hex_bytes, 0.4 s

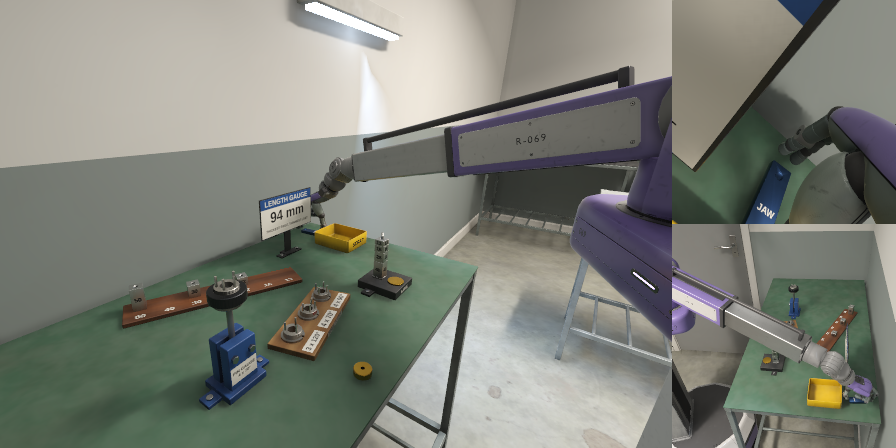R -82 375 1044, 0 100 0, -86 0 51, 74, tips 15 3 122, 24 92 122, 7 92 123, -9 31 78, -18 32 70. Base. Camera 400, 0 33 94, 100 -1 0

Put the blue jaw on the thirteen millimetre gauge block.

7FA7FC86680080080034C800800800800800800800800800800800800800800800800800800
